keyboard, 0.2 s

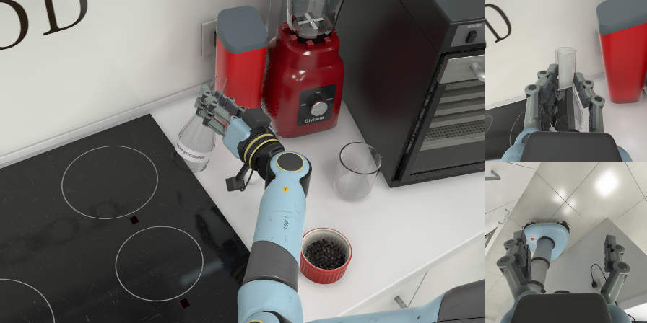R 869 842 579, 0 100 0, 97 0 -23, 104. L -15 740 794, -55 6 83, 78 39 48, 24. Camera 922, 4 75 66, 100 -6 0

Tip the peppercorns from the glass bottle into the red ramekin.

L> a14 f1 w22 i4 l6 x24
